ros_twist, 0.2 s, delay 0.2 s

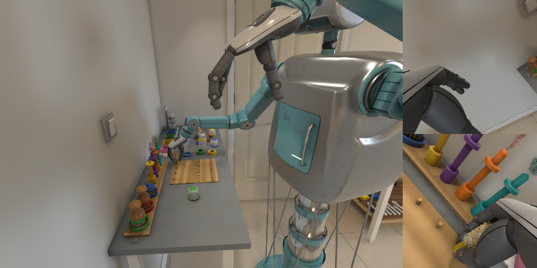R 492 -442 31, 0 0 -100, 100 -3 0, 11, tips 15 32 124, 24 58 126, 6 58 125. L 396 231 492, 0 0 -100, -100 0 0, 96, tips 15 12 123, 21 -106 124, 4 -106 125. Base. Camera 550 569 570, -18 -91 -37, -98 22 -5

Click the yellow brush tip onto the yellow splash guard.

right_twist: {linear: {x: 0.001, y: 0.000, z: 0.016}, angular: {x: 0.00, y: 0.00, z: 0.00}}
right_gripper: {position: 0.000}
right_thumb: {thumb_x: 0.005, thumb_y: 0.055, thumb_z: -0.023}
right_index: {index_x: -0.002, index_y: -0.025, index_z: -0.007}
right_middle: {middle_x: -0.002, middle_y: -0.024, middle_z: -0.012}
left_twist: {linear: {x: 0.000, y: 0.000, z: 0.000}, angular: {x: 0.00, y: 0.00, z: 0.00}}
left_gripper: {position: 0.096}
left_thumb: {thumb_x: 0.000, thumb_y: 0.000, thumb_z: 0.000}
left_index: {index_x: 0.000, index_y: 0.000, index_z: 0.000}
left_middle: {middle_x: 0.000, middle_y: 0.000, middle_z: 0.000}
cmd_vel: {linear: {x: 0.000, y: 0.000}, angular: {z: 0.00}}
